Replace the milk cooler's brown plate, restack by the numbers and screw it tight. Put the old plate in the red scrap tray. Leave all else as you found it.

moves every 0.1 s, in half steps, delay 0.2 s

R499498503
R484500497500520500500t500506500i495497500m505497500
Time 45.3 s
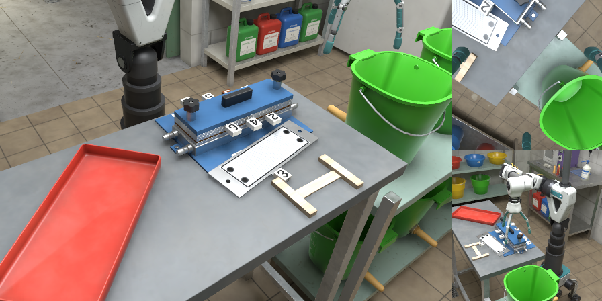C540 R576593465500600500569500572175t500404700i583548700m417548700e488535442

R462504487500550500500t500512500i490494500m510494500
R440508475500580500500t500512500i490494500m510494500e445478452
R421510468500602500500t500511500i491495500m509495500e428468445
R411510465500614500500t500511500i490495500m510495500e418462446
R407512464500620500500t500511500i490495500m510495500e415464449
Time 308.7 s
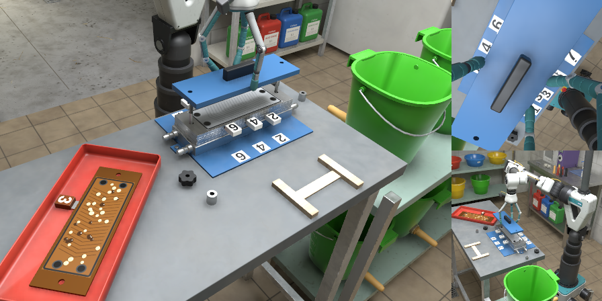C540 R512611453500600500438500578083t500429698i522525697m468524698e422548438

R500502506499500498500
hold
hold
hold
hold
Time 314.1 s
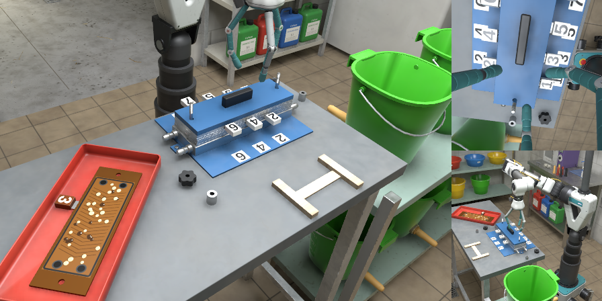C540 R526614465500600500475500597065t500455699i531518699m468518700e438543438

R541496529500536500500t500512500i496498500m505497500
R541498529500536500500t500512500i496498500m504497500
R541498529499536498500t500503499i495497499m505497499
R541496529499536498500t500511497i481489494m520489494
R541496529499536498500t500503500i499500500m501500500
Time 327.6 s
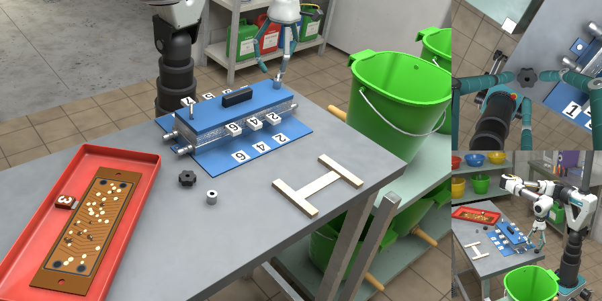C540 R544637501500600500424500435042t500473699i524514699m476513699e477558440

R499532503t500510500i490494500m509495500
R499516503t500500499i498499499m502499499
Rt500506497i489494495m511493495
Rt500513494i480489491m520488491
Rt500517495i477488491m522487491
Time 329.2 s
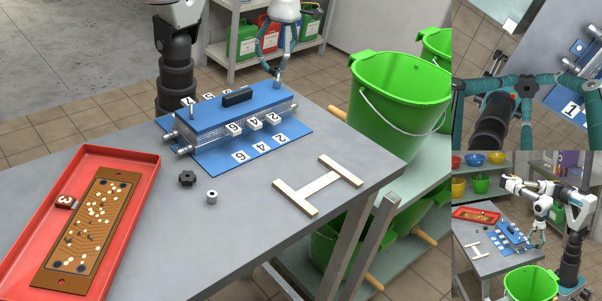C540 R544634501500600500425500434025t500481698i516510698m483509698e476556440

R496424434500518500500
R494430408501528502500e431478486
R491442385501534502500i479487491m522488491
R490456380498536501500
R492486400498528501500
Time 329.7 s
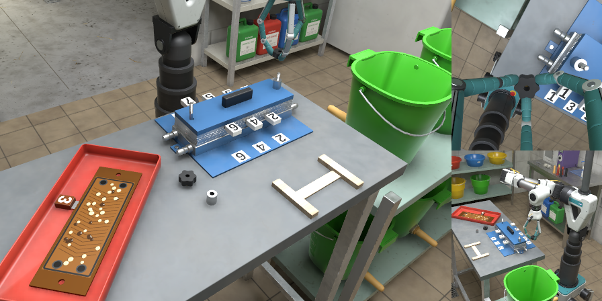C540 R543618491500600501420501441025t500481698i516510698m483509698e468549439

R492512429498520501500
R497520463
hold
hold
hold
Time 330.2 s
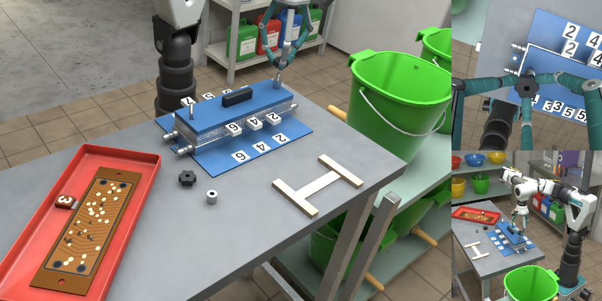C540 R541615472500600501410500457025t500481698i517509698m484509698e457551436

hold
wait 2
R499502503
R499506503
R498510501
R501510502
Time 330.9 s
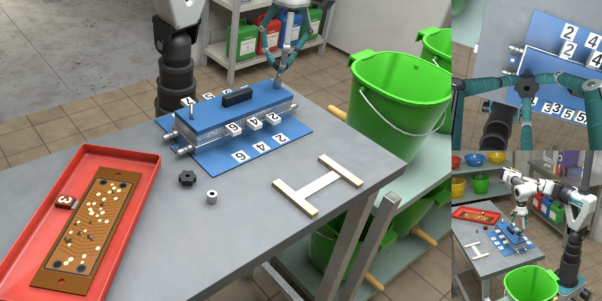C540 R541616471500600500410500457025t500481698i517509698m484509698e457551436

R501510502
R501510504
R499512504
R501512502e491504499
R501512502
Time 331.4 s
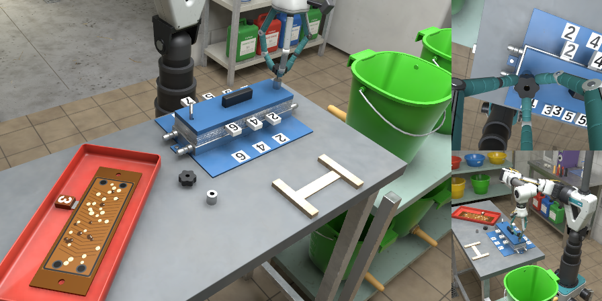C540 R541619471500600500410500457025t500481698i517509698m484509698e457553436

R501510502
hold
hold
R501500504
hold
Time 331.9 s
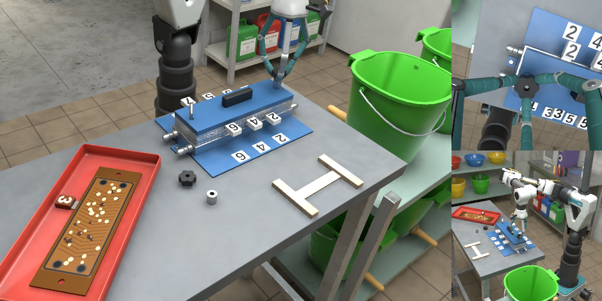C540 R541621471500600500410500457025t500481698i517509698m484509698e457553436

hold
R501500504500548500500t500514496i478488491m522487491
R503500503500596500500e492486502
R503500501500632500500
R503500501500646500500
R503500501500650500500e491478505
R501500502500652500500
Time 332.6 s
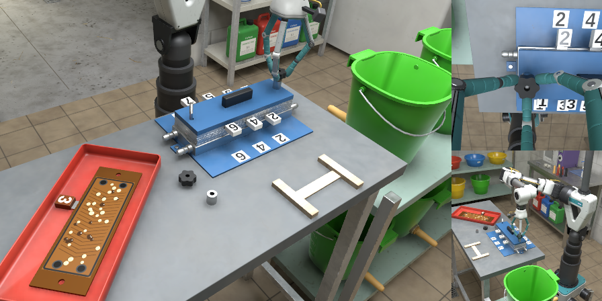C540 R541621471500600500400500495025t500481698i517510698m484510698e457551436

R501500502498652501500m521485491
R501498502498652501500e494476506
R501500502500650500500
R500498500500650500500e492472509
R498500501500650500500
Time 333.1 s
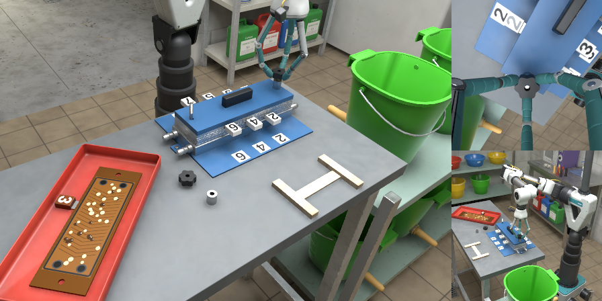C540 R541621471500600500447500585025t500481698i517510698m484510698e456547437

R499498503500652500500e492474509
R499498503500652500500
R499498503500650500500e493470511
R499498503500650500500
R499498503500650500500e497464516
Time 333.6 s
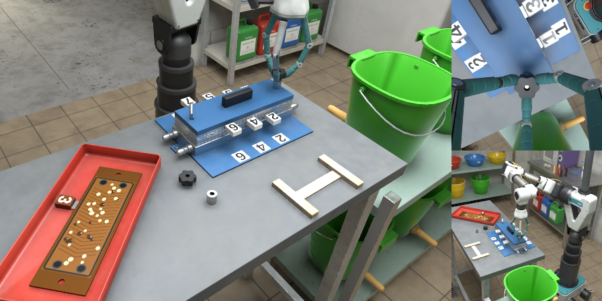C540 R541621471500600500548500587025t500481698i517509698m484509698e455541439

R499500504500650500500
R499498504500650500500
R499498504500650500500e498470515
R499498504500652500500
R499498504500652500500e500462521
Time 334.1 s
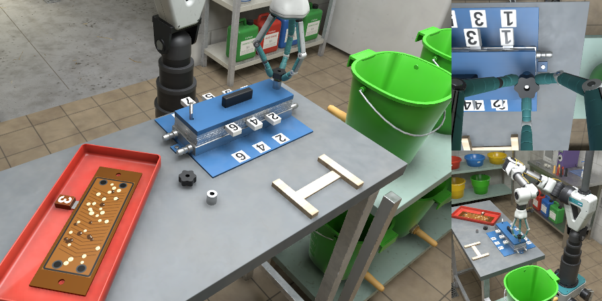C540 R541621471500600500600500501025t500481698i517509698m484509698e455534442

R499498504500650500500
R501498504500650500500e501460523
R501498504500650500500
R501498504500650500500e503458529
R501498504500642500500t500511497i483492494m516489494
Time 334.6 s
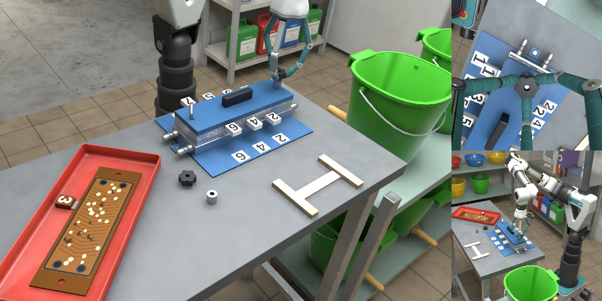C540 R541621471500600500549500413025t500481698i517510698m484509698e456526447

R501498504500602500500t500503499i494497498m506496498
Rt500499500i501500500m499500500
R501498504500514500500t500498500i501500500m499500500
R501498504500486500500t500498500i501501500m499500500
R499498504500442500500t500498500i502501500m499500500e495518485
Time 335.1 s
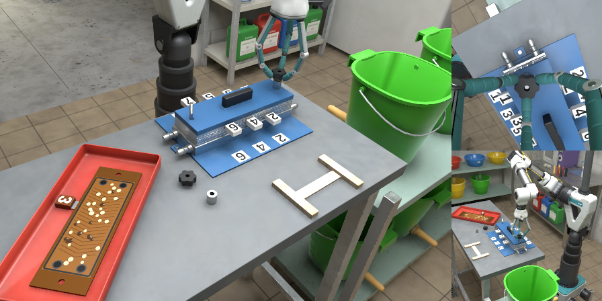C540 R541621471500600500467500406027t500480698i517510698m482510699e457519452

R499498504499398498500t500495500i505503500m495503500
R499498503499366498500t500495501i505503500m494504500e491540471
R498500501500352500500t500495501m494504500
R500498500500348500500t500497501i502501500m498502500
R499498503500348500500i501501501e494546473
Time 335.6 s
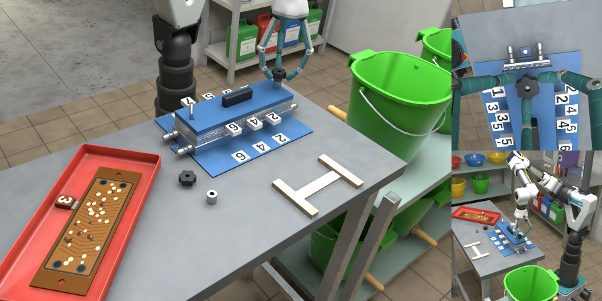C540 R541621472500600500511500401039t500475698i522513699m477513699e456523449

R499498503500348500500
R499498503500348500500i501500501e495538478
R501496502500348500500
R501498502500346500500e497534482
R501498502500346500500
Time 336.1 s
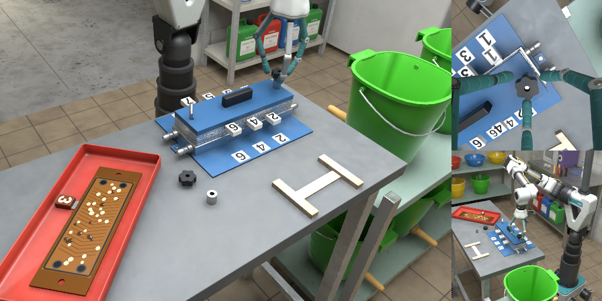C540 R541621471500600500593500462045t500472699i525515700m475515699e455532443

R501498502500346500500m500500501
R501498502499348498500e497536484
R501498502499348498500
R501498502500348500500e498530488
R501498502498346501500
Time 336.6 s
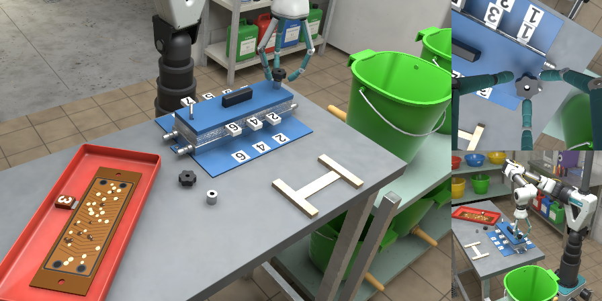C540 R541621471500600500577500564045t500472699i525514700m475515700e455539440

R501498502498346501500e501530489
R501498504500346500500
R501498504500348500500e499528490
R501498504500348500500
R501498504500348500500e500526492
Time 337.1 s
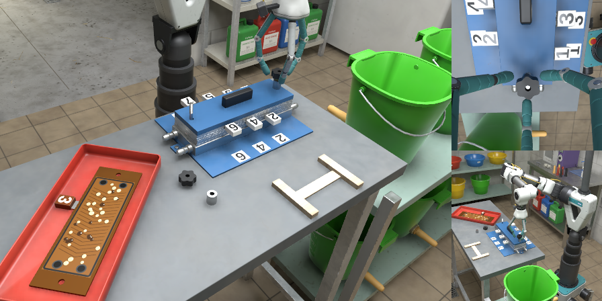C540 R541621471500600500479500598045t500472699i525514700m475515700e456545438

R499498504500346500500t500502501i497499500m503498500
R501498504500346500500t500507501i492496500m508495500e498526492
R501498504500354500500t500511500i489494500m511493500
R501498504499394498500t500508500i494496500m506496500
Rt500504498i494497497m507496497
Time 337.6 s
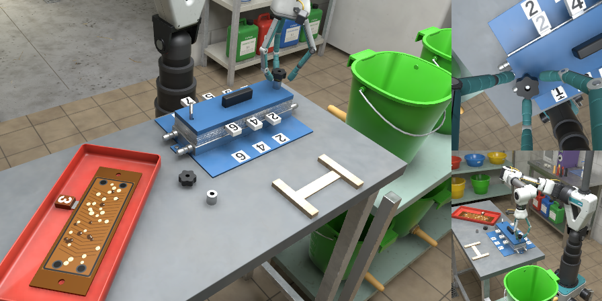C540 R541621471500600500404500527039t500474700i522513700m478513700e457550436

Rt500509496i486491493m516492493
R499498503500494500500t500516493i477486489m524488489
R501496504i478486491m524489490
hold
hold
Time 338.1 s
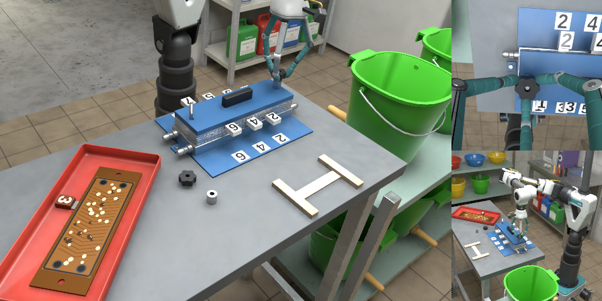C540 R541622471500600500402500481026t500482698i517510699m482509699e457553436

hold
Ri479486491m524490491
R499494504
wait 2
R501494502500548500500e494490502
R501494502500598500500
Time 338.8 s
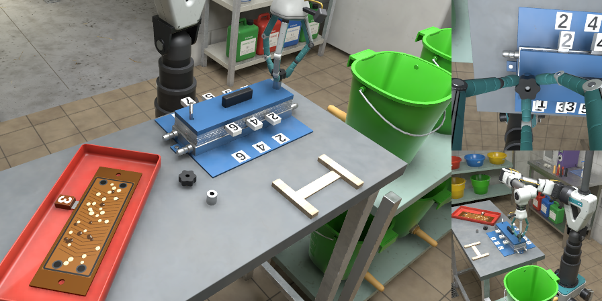C540 R541622471500600500402500481025t500482698i517510699m483509699e457553436

R501494502500636500500e494474506
R501494502500650500500
R499494503498654501500i476488491
R499494503498656501500e494476506
R499494503500656500500
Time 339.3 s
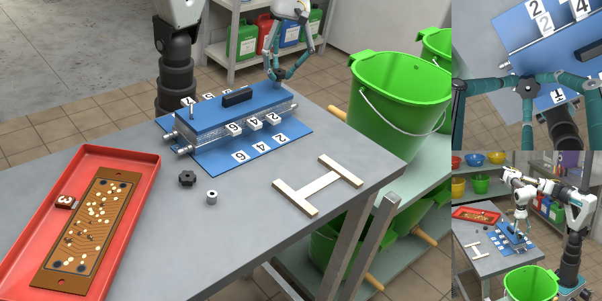C540 R541622471500600500409500542025t500482698i518509699m484511699e457549437

R499494503500656500500e490472507
R497494503500654500500i475489490m521487491
R497494503500654500500e493468511
R497494505500656500500
R499494504500656500500e495468512
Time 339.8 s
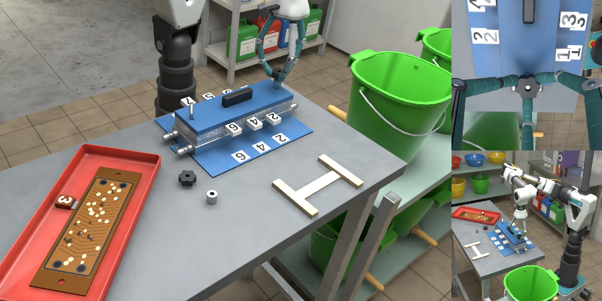C540 R541622471500600500497500600025t500482698i518509699m484511699e456544438

R499494504500656500500
R499494504500656500500e497464516
R500494506500656500500
R500494506500656500500i475490491
R502494506500656500500e498468515
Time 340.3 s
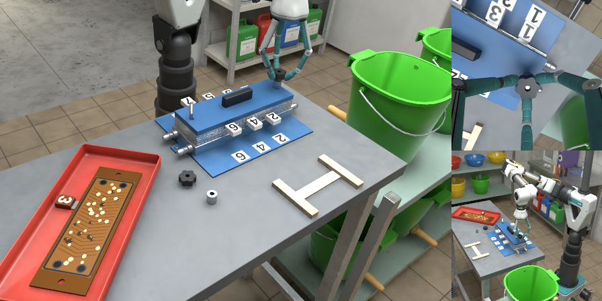C540 R541622471500600500587500549025t500482698i518509699m484510699e455538441

R502494506500654500500
R502494506500654500500e500462521
R502494506500656500500
R501494504500656500500e500458525
R501494504500656500500t500514496i477489491m524489491
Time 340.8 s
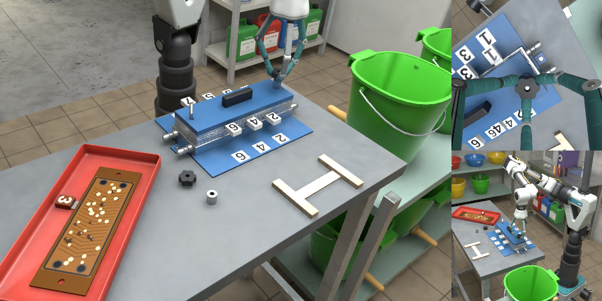C540 R541622471500600500583500445025t500482698i517510699m483509699e456530444

R501494504500656500500e503456529
R501494504500648500500t500511497i483491494m518492494
R501494504500606500500t500503499i494497498m506497498
Rt500499500i500501500m499500500
R501494502500514500500t500498500i500501500
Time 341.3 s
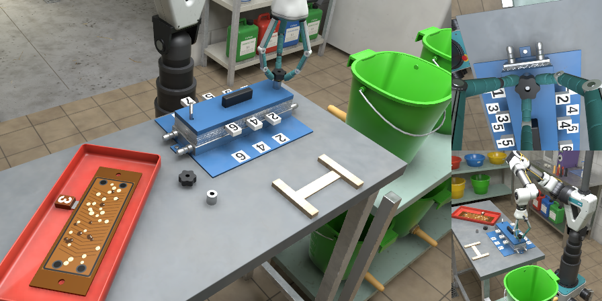C540 R541622472500600501489501401025t500482698i517510699m483510699e456521450

R501494502498484501500t500498500i501501500m498500500
R499496503498440501500t500498500i501501500e496518487
R499498503500398500500t500494500i505503500m495503500
R499500503500366500500t500494501i505503500e490544469
R498500501500352500500t500494501i505502500
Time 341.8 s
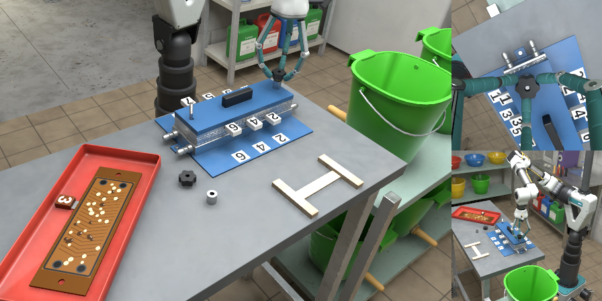C540 R541621472500600500476500403031t500480698i519512699m480511700e457520451

R499498503500346500500e493546471
R499498503500346500500
R499498503500346500500t500499500e497540478
R498498501500346500500
R499498503500346500500e496538480
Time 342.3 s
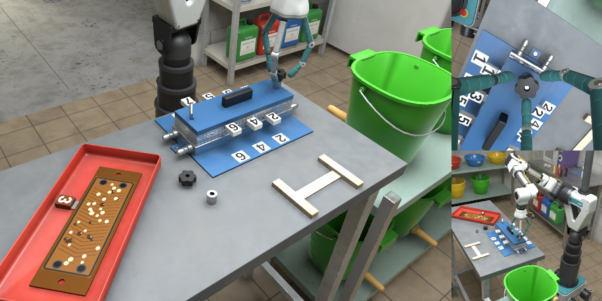C540 R541621471500600500569500428044t500472699i524514699m475514700e455529445

R501498502500346500500
R501498502498346501500e499534484
R501498502500346500500
R501498502500346500500e500534485
R501498502500346500500
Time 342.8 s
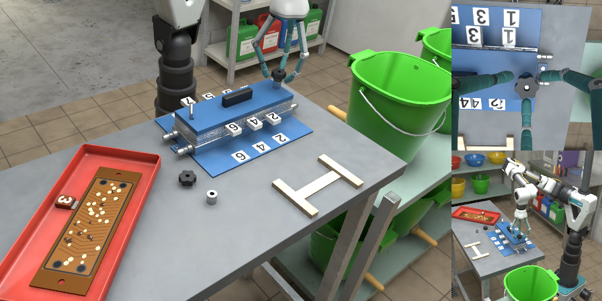C540 R541621471500600500596500528044t500472699i525514699m475514700e455536441

R501498502500344500500e498530488
R501498502499344498500
R501498504499346498500
R501498504500346500500e499528490
R501498504498346501500
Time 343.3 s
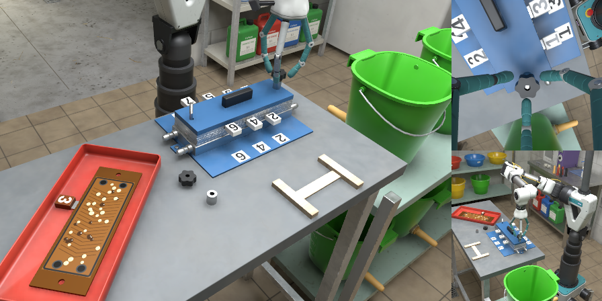C540 R541621471500600500519500598044t500472699i525514699m475514700e456543439

R501496504498346501500
R501498504500346500500e501530491
R501498504500346500500t500502500i498499500m503499500
R501498504500346500500t500507500i493496500m508496500e500528492
R499498504500352500500t500511500i490494500m511494500
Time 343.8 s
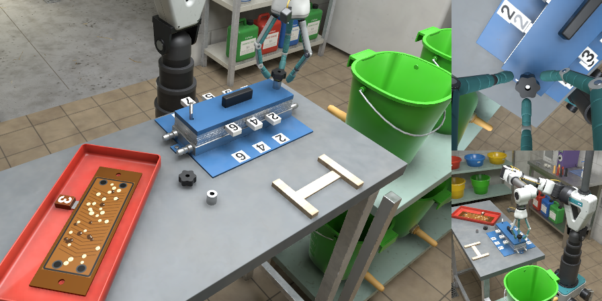C540 R541621471500600500422500563044t500472699i525514699m475514700e457549437

R499496504499394498500t500511500i490494500m510494500
R499498503500440500500t500500499i498499499m503498498
Rt500504497i492494496m510495495
Rt500511495i484489492m520491491
R501498504t500513496i483488493
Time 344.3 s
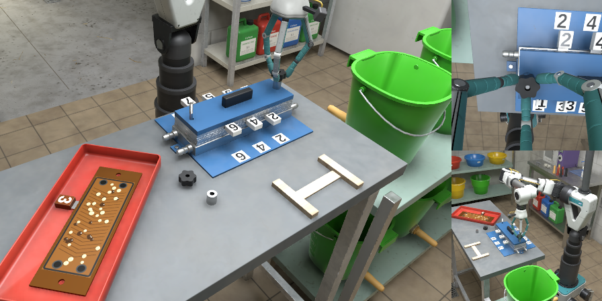C540 R541621471500600500402500480028t500481700i518511700m481509701e457553436

Rm520491493
R501496504499524498500m520491493e494490502
R501496504499568498500i483488493
R501496502500610500500t500512496m521490492
R501496502500634500500t500513496i479488492m521487492e493480504
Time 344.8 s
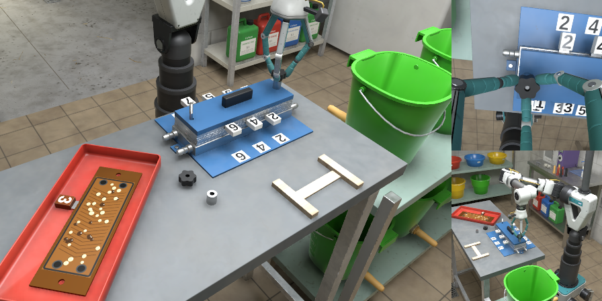C540 R541621471500600500402500479026t500482698i517510698m483510699e457553436

R501496502500642500500
R501496502500644500500e494476506
R501496502500644500500
R501496502500644500500e492474507
R499496503500644500500i478489492m520487492
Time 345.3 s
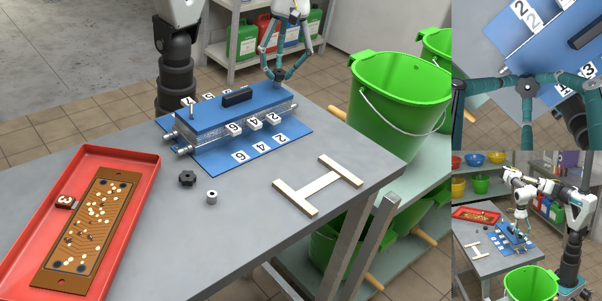C540 R541621471500600500421500561025t500482698i518509699m484510699e456549437

R499496503500644500500e495470510
R499498503500644500500
R499496503500646500500
R499496503500646500500e492474509
R499496503500646500500
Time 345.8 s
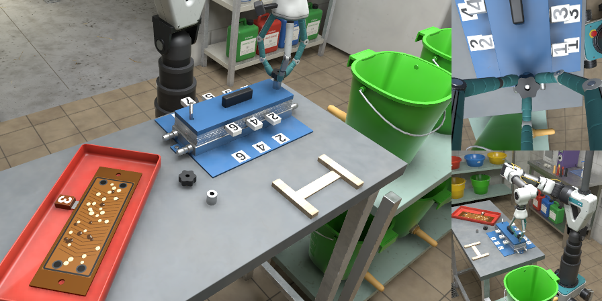C540 R541622471500600500510500599025t500482698i518509699m484510699e456543438

R499496504500644500500
R499496504500644500500m520487492e498470513
R499498504500644500500i477490491
R500496506500644500500
R499496504500644500500e498470515
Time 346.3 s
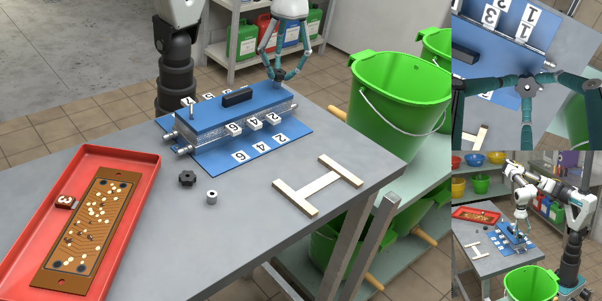C540 R541622471500600500590500543025t500481698i518509699m484509699e455538441

R499496504500644500500
R501496504500646500500e500464519
R501498504500646500500
R501496504500646500500i479489492e500464521
R501496504500644500500
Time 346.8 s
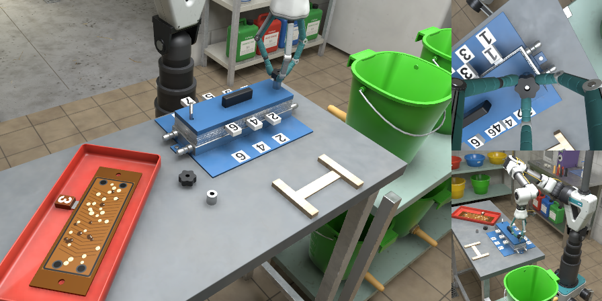C540 R541622471500600500584500445025t500481698i517510698m483509699e456531444

R501496504500644500500e501460525
R501496504500644500500
R501496504500620500500t500507498i489494496m511494496
R501496504500576500500t500499500i499500500m500499500
R501496504500530500500i501500500m499500500
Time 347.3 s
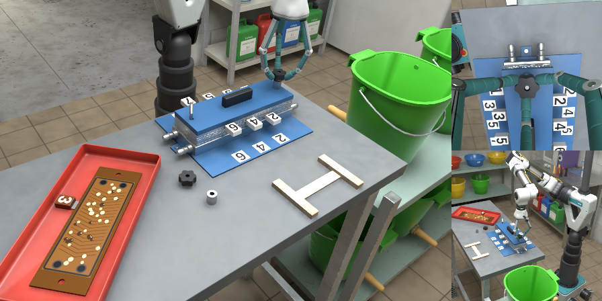C540 R541622471500600500497500400025t500481698i517510698m483509699e456522449

R501498504499500498500t500498500i501501500m499500500
R499498504499464498500t500498500i501501500m499500500e496510493
R499498503500418500500t500497500i502501500m498500500
R499498503498378501500t500495501i505502500m495503500
R499498503498356501500t500494501i505502500m495504500e495546470
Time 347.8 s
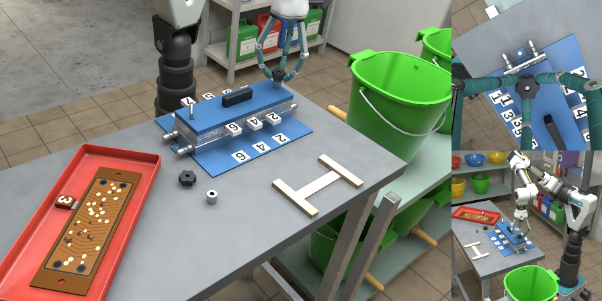C540 R541621471500600501471501404031t500479698i518511699m480511699e456520450

R499498503500348500500t500495501i504502500
R499498503500346500500i502501501e494546473
R498498501500344500500
R498498501500344500500e495540478
R499498503500344500500
